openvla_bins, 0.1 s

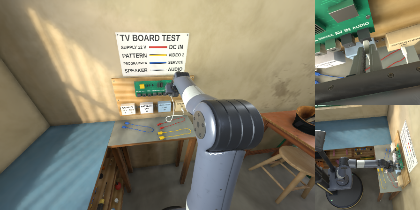R 94 -73 724, -9 22 97, 99 -6 10, 11. Base. Head -8 32. Camera 1358, 0 -85 -53

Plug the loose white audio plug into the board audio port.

128 128 128 129 128 128 55 128 128 128 128 128
